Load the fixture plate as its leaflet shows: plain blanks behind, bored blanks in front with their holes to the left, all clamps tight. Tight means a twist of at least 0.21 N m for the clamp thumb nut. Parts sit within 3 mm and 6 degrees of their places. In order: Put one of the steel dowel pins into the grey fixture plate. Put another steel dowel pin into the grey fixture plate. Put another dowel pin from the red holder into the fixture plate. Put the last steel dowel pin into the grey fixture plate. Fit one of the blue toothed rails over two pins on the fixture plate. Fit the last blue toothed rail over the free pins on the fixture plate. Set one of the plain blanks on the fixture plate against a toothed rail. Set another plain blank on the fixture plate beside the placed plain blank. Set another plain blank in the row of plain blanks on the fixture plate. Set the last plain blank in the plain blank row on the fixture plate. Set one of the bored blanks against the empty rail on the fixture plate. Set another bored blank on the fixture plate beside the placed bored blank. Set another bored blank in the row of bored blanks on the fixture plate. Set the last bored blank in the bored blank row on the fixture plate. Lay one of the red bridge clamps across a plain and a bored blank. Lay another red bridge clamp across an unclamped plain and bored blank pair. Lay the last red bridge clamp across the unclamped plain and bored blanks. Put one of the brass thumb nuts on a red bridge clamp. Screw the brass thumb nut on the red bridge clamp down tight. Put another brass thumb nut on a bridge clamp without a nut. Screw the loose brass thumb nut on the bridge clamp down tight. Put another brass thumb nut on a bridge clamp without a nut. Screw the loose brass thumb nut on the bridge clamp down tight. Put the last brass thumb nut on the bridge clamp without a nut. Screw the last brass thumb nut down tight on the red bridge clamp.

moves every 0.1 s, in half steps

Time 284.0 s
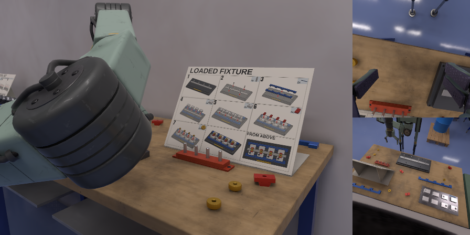C513 R470546398500600500411500546120e479517314

R500500500500500500460
R522504513500504500460e494478501
R558508534500510500460e497466514
R589510550500514500460e510476535
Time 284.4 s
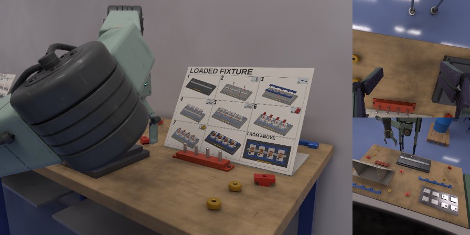C513 R475547401500600500413500549106e479514315

R607514560500516500460e523492553
R613516563500518498460
R618516567500520498460
R616514566500520498460
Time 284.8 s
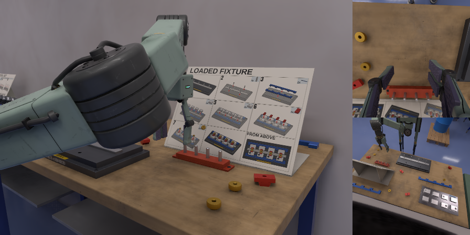C513 R502550416498600499421499562065e484513328

R618516567501518496460
R612516565501518496465
R611516563501518496500
R593526552501516496500
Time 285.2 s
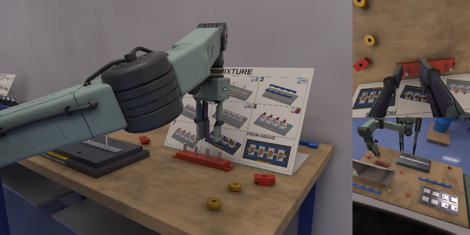C513 R525554429499600499430500571029e489514347

R562542535501510496500
R533538518
R513518507502502499500
hold
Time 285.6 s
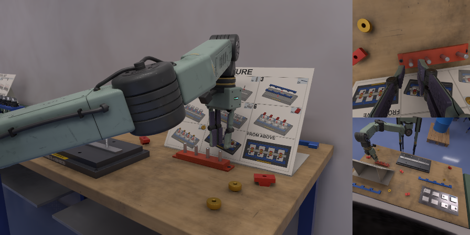C513 R531559432499600500433500574026e490518354

R500500502500500498500
hold
hold
hold
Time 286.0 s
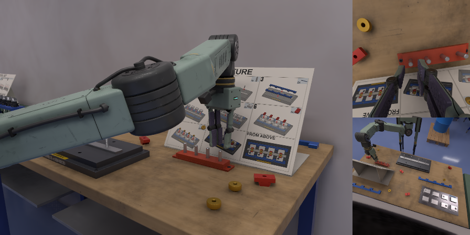C513 R531560432500600500433500574026e490518354

R500520498
R502540499
R502542500
R500526500500500500488
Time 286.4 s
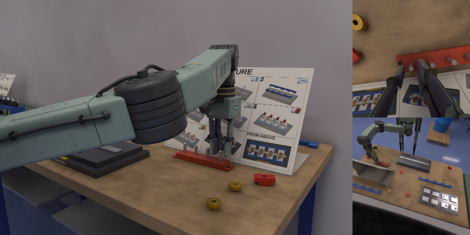C513 R531566432500600500432500574025e491521353

R500514500
R500508500
R500504500
hold
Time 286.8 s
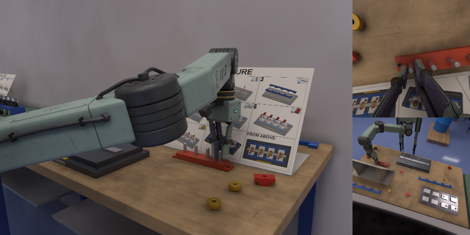C513 R531568432500600500433500574014e491522353

R500500500500500500486
hold
hold
hold
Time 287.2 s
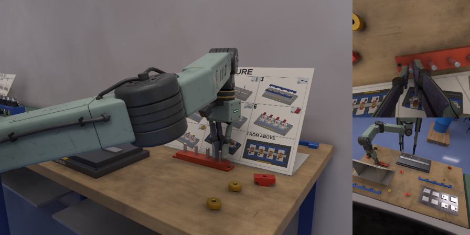C513 R531568432500600500433500574009e491522353

R500498500
R500490500
R500478500
R500458500
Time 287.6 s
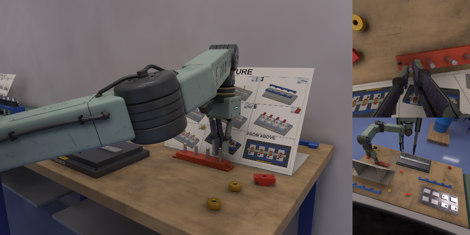C513 R531565432500600500433500574009e491521353

R500444500
R500446500
R500454500
R500476500
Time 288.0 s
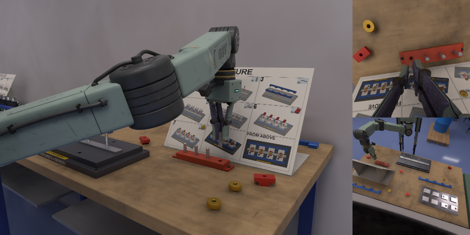C513 R531555432500600500432500574009e489515355

hold
R500500500
hold
R493500503500498500500
R463498516500488500500
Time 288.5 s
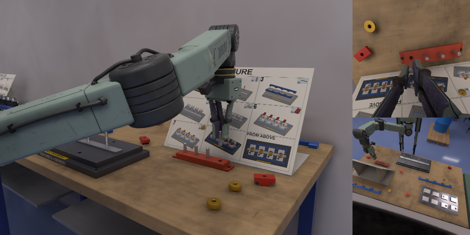C513 R531554432500600500432500573009e489515355

R427498530500478500500
R400496542500470500500
R386496547500466502500
R377496551500464502500
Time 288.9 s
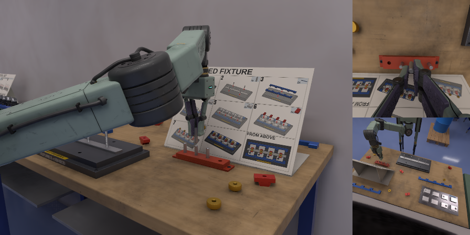C513 R515553439501600500421501561009e489514356

R377496551500462502500
R379496550501462502500
R379496552501462502500
R379496550500464502500e492490553
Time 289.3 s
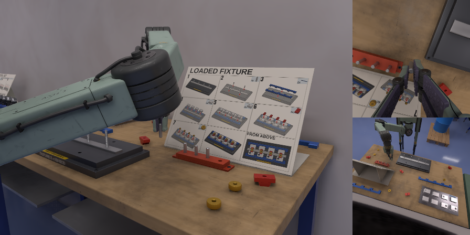C513 R489552450501600500407501537009e489513364

R379496550500464502500e488488561
R381496550500464502500
R384496549500464502500
R400496542502470500500
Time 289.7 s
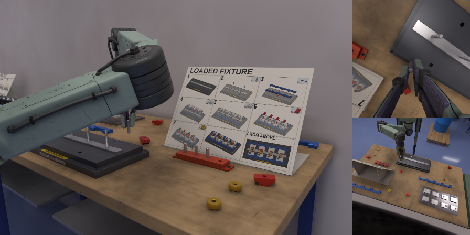C513 R460552462500600499400500507009e485511378

R420498533502476500500
R453508518501486502500
R484520507500494502500
R500516502
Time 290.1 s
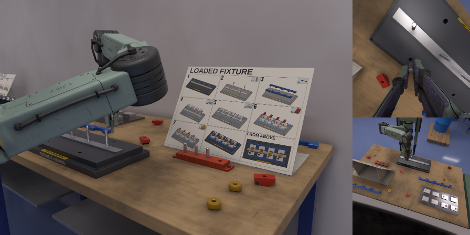C513 R449553467500600500400500496009e483512385

hold
hold
hold
R502518499
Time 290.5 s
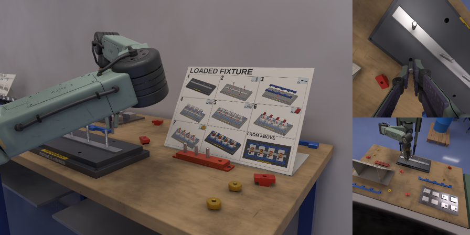C513 R449554467500600500400500496009e483512385

R504536501
R504538501
R500530500
R498522500
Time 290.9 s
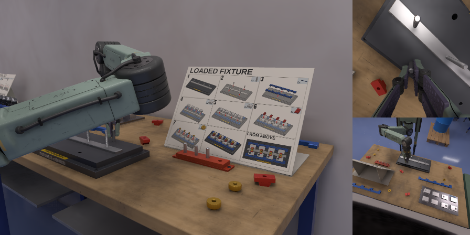C513 R450561467500600500400500496009e485516385

R500520500
R502518500
R500512500
hold
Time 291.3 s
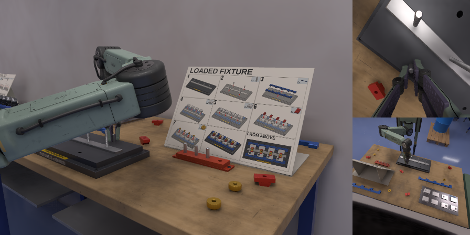C513 R450564467500600500400500496009e485518385

hold
R500502500500500500516
hold
R500500500
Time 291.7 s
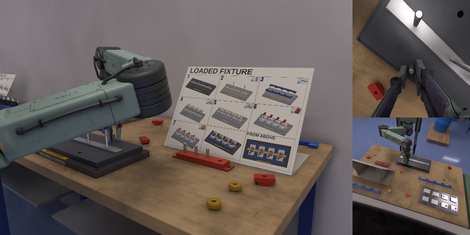C513 R450565467500600500400500496019e485518385

hold
hold
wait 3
R500498500
R500494500
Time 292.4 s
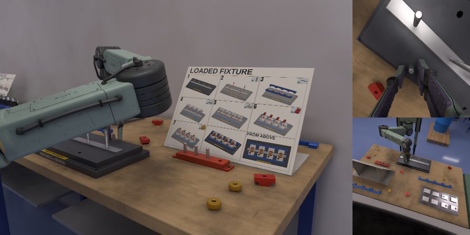C513 R450564467500600500400500496025e485518385

R502474499
R509446498500502500500
R531438491500508500504
R566460482500518500500
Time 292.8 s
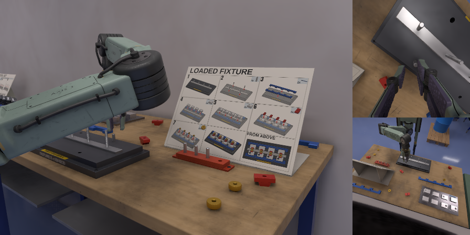C513 R454554466500600500400500500025e484513384

R601484474500526500500
R623496467500532500500e516500442
R629500465500534500504e513500445
R629502465499534498504e509500453
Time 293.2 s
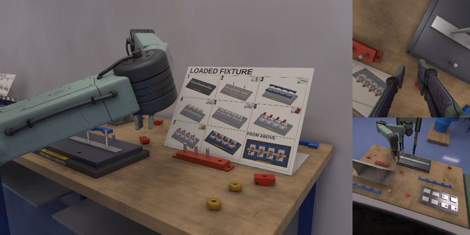C513 R480553459499600500403499523028e487513372

R631504465499534498503e507502461
R629504465500534498497
R608514470500528500500
R572532480500518500500
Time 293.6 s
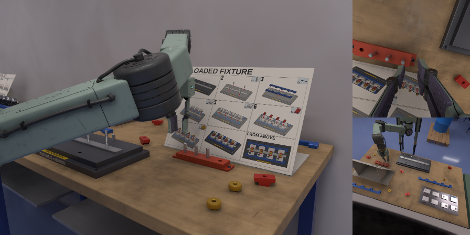C513 R504555452499600500410499544026e489515366

R539536491499510498500
R515520497
hold
hold
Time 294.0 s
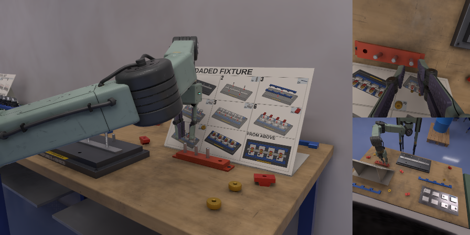C513 R507559451500600500411500546026e489517365

hold
R498522500
R498542500502500500500
R500542500
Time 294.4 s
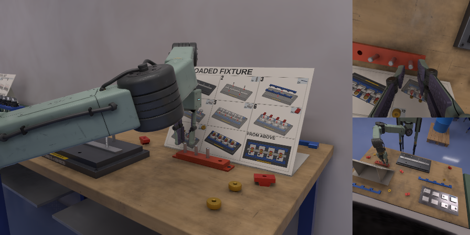C513 R507564451500600500411500546026e490519364

R500528500500500500488
R500514500
R500508500
hold
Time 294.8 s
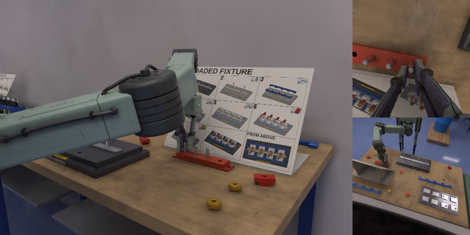C513 R507568451500600500411500546014e491521364

hold
R500498500500500500486
hold
hold
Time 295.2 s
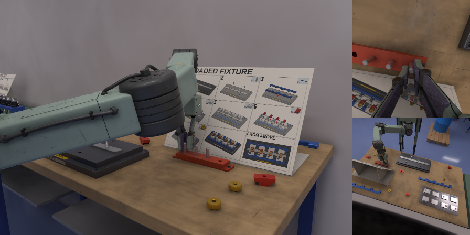C513 R507567451500600500411500546009e491521364

hold
hold
R500490500
R500478500
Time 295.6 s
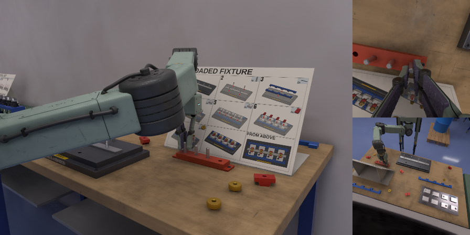C513 R507566451500600500411500546009e490521364

R500458502
R500444502
R500446500
R500456498
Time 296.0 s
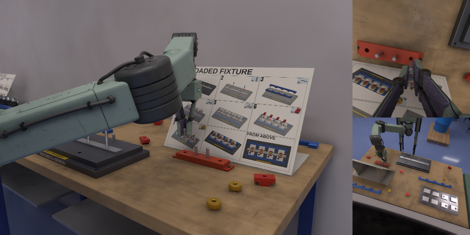C513 R507556451500600500411500546009e489516365

R500476500
hold
R500500500
hold
R493500503
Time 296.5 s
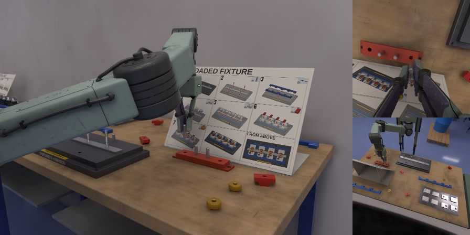C513 R507553451500600500411500546009e489514366

R463500518500492500500
R426498534500482500500
R398496548500476500500
R385496553500472500500
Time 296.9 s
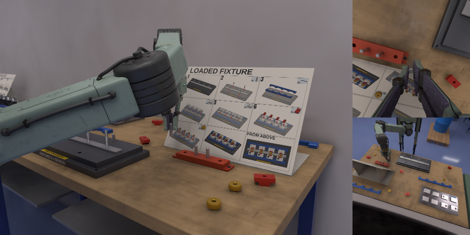C513 R497553456500600500408500539009e488514370

R382496555500472500500
R382496555500472502500
R381496554500472502500
R381498554501472502500
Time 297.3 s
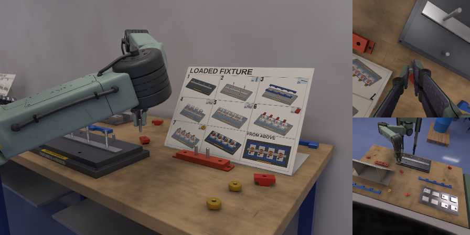C513 R469552469500600500401500516009e484512383

R380496556502472500500
R380496556500470500500
R382496555500472500500
R382496555501472502500
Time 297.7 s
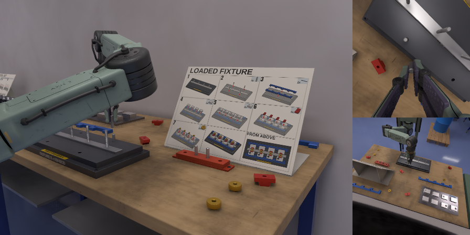C513 R443552481500600499400500495009e476511400

R381496554501472502500
R383498553502472500500e435492575
R396498548502476500500
R420498537502480500500
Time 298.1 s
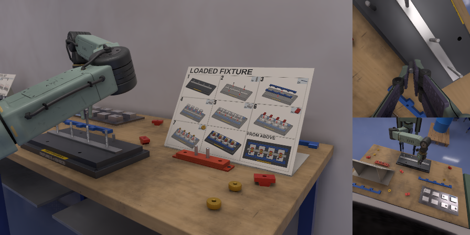C513 R419551493500600500403500475009e463510416

R456508521
R484518509
R500516502
hold
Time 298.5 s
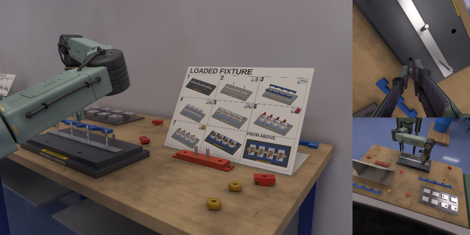C513 R413553495500600500404500471009e459511420

hold
hold
R502518499
R502534499
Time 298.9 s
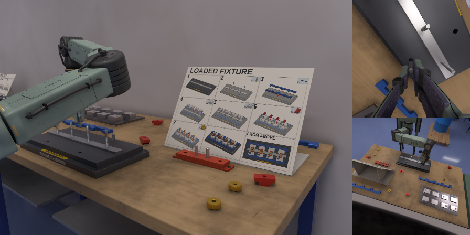C513 R413556495500600500404500471009e460512420

R502536500
R500528500
R500524500
R500520500
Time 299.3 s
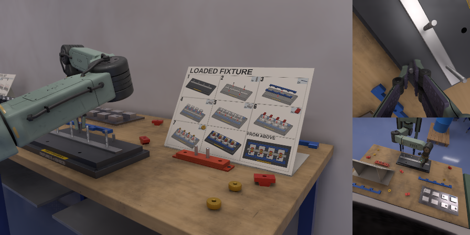C513 R413562495500600500404500471009e461515420

R500516500
R500510500
R500506500
hold
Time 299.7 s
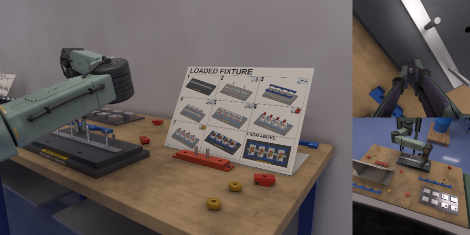C513 R413564495500600501404500471009e462517420

hold
R500500500500498500516
hold
hold
hold
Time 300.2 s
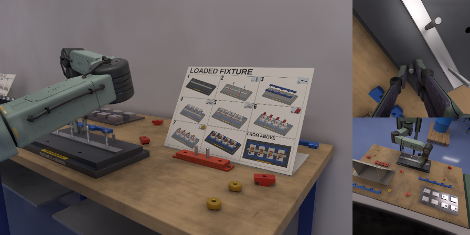C513 R413564495500600501405500470016e462517420

hold
hold
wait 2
R500498500
R500494500
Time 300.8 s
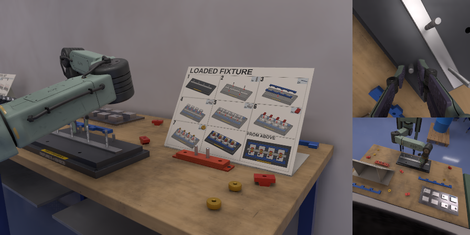C513 R413564495500600500405500470025e462517420

R500488500
R505462497500502500500
R514440493500504500504
R544448479500512500500
